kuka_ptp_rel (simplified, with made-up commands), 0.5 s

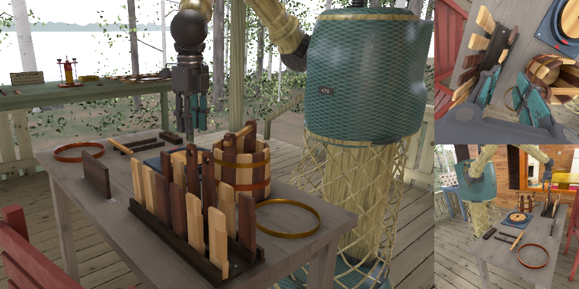R joints 133 5 32 86 -31 -58 121, 810 2 1036, -1 0 -100, -99 -13 1, 36. Torso joints 624. Base. Camera 1326 687 1271, -63 -71 -32, -75 66 1

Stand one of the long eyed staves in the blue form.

PTP_REL {A1 -1.75, A2 -3.77, A3 -0.39, A4 -5.47, A5 2.73, A6 -1.35, A7 7.05}
SET_torso({t1 -1.2})
